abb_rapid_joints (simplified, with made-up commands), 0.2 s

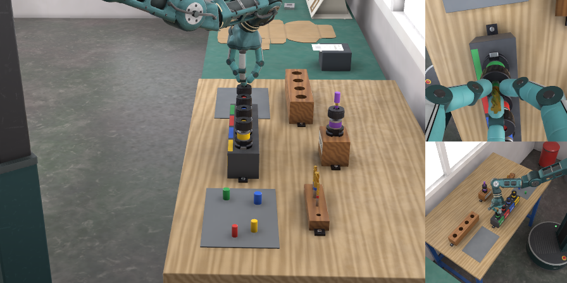R joints -2 56 38 39 -101 82, 627 86 166, 0 -1 -100, 26 -97 1, 10, tips 0 -14 152, 12 7 152, -11 6 152. Torso joints 796. Base. Camera -518 -1400 849, 52 74 -42, 82 -57 -1
MoveAbsJ [-2.0,55.6,37.9,39.1,-101.0,82.2], v10, fine, tool0;
g_MoveTo 10.4;
Set_thumb [0.0,-14.4,151.6];
Set_index [11.8,6.8,151.8];
Set_middle [-10.9,6.3,152.4];
Set_torso [795.6];
Set_base [0.0,0.0,0.0];

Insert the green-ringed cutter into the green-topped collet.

MoveAbsJ [-2.0,55.3,38.0,39.2,-100.3,82.9], v20, fine, tool0;
g_MoveTo 35.1;
Set_thumb [0.0,-28.4,152.6];
Set_index [23.8,13.8,152.8];
Set_middle [-23.9,14.3,152.4];
